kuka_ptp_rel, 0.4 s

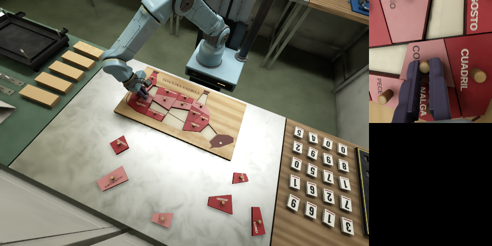R joints 21 44 -11 88 7 88 7, 549 -172 42, -9 52 -85, 99 16 0, 10. Torso joints 414. Base. Camera 960 121 697, -48 -10 -87, -38 92 10

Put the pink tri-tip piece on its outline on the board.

PTP_REL {A1 0.08, A2 0.18, A3 0.05, A4 0.00, A5 0.16, A6 -0.17, A7 -0.12}
GRIP(20.5)
